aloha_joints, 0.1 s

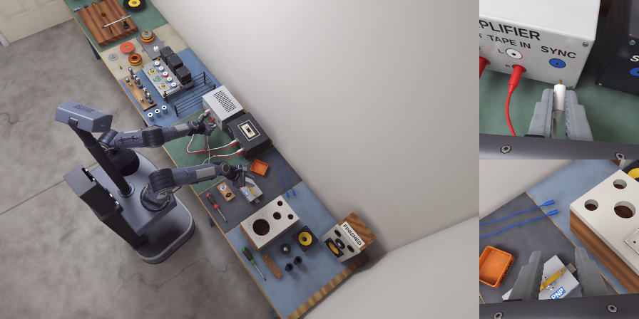R joints -24 5 -45 113 108 -27 73, 461 -471 255, 52 -48 -70, -68 -73 0, 34. L joints 117 -74 125 97 124 6 101, 603 -4 83, 73 1 -68, 1 -100 0, 12. Torso joints 530. Base. Camera -70 -846 1779, 34 30 -89, 72 -69 4
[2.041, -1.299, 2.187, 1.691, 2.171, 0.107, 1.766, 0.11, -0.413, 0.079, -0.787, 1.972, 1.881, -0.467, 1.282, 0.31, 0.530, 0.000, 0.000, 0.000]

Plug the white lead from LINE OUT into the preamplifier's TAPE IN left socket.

[2.059, -1.376, 2.005, 1.776, 2.244, 0.421, 1.646, 0.00, -0.413, 0.080, -0.787, 1.972, 1.880, -0.467, 1.283, 0.31, 0.530, 0.000, 0.000, 0.000]
